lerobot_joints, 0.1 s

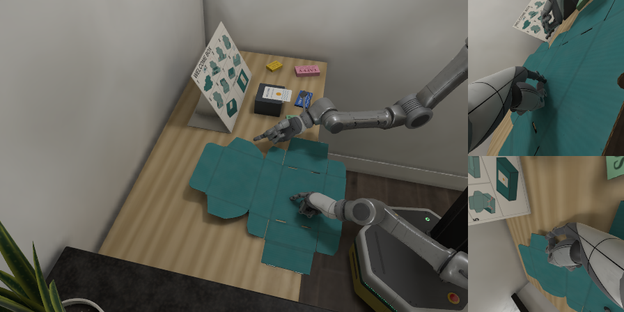R joints 18 2 -13 83 10 -33 150, 768 -113 878, 79 58 17, 37 -24 -90, 0, tips 27 86 102, 31 118 131, 6 44 70, -11 41 63. L joints 18 36 -51 98 -1 -33 27, 627 157 775, 40 3 -92, -71 65 -28, 0, tips 27 -85 102, 31 -120 131, 5 -44 70, -11 -40 63. Torso joints 785. Base. Camera 818 812 1806, 5 -66 -75, -100 -7 0
{"right_j1.pos": 18.0, "right_j2.pos": 1.7, "right_j3.pos": -13.2, "right_j4.pos": 83.2, "right_j5.pos": 10.3, "right_j6.pos": -33.4, "right_j7.pos": 149.7, "right_grip.pos": 0, "right_thumb_x.pos": 27.2, "right_thumb_y.pos": 85.5, "right_thumb_z.pos": 102.0, "right_index_x.pos": 31.2, "right_index_y.pos": 118.5, "right_index_z.pos": 131.4, "right_middle_x.pos": 5.6, "right_middle_y.pos": 43.6, "right_middle_z.pos": 70.5, "right_ring_x.pos": -10.9, "right_ring_y.pos": 41.0, "right_ring_z.pos": 63.2, "left_j1.pos": 18.1, "left_j2.pos": 36.2, "left_j3.pos": -50.6, "left_j4.pos": 97.6, "left_j5.pos": -0.6, "left_j6.pos": -33.5, "left_j7.pos": 26.7, "left_grip.pos": 0, "left_thumb_x.pos": 27.3, "left_thumb_y.pos": -85.5, "left_thumb_z.pos": 101.6, "left_index_x.pos": 31.0, "left_index_y.pos": -120.1, "left_index_z.pos": 130.9, "left_middle_x.pos": 5.3, "left_middle_y.pos": -43.9, "left_middle_z.pos": 70.0, "left_ring_x.pos": -10.8, "left_ring_y.pos": -40.4, "left_ring_z.pos": 63.1, "t1.pos": 784.5, "forward.pos": 0.0, "left.pos": 0.0, "turn_left.pos": 0.0}

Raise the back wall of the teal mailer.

{"right_j1.pos": 18.2, "right_j2.pos": -0.4, "right_j3.pos": -10.9, "right_j4.pos": 82.3, "right_j5.pos": 9.6, "right_j6.pos": -32.9, "right_j7.pos": 151.4, "right_grip.pos": 0, "right_thumb_x.pos": 26.8, "right_thumb_y.pos": 85.6, "right_thumb_z.pos": 102.3, "right_index_x.pos": 31.0, "right_index_y.pos": 117.7, "right_index_z.pos": 131.7, "right_middle_x.pos": 6.0, "right_middle_y.pos": 43.2, "right_middle_z.pos": 69.6, "right_ring_x.pos": -10.8, "right_ring_y.pos": 40.2, "right_ring_z.pos": 63.2, "left_j1.pos": 18.7, "left_j2.pos": 36.3, "left_j3.pos": -51.5, "left_j4.pos": 97.4, "left_j5.pos": 0.2, "left_j6.pos": -34.6, "left_j7.pos": 26.4, "left_grip.pos": 0, "left_thumb_x.pos": 27.5, "left_thumb_y.pos": -85.5, "left_thumb_z.pos": 102.8, "left_index_x.pos": 33.0, "left_index_y.pos": -109.1, "left_index_z.pos": 133.9, "left_middle_x.pos": 5.5, "left_middle_y.pos": -43.6, "left_middle_z.pos": 69.8, "left_ring_x.pos": -11.0, "left_ring_y.pos": -40.3, "left_ring_z.pos": 63.0, "t1.pos": 784.1, "forward.pos": -0.1, "left.pos": 0.1, "turn_left.pos": 0.0}
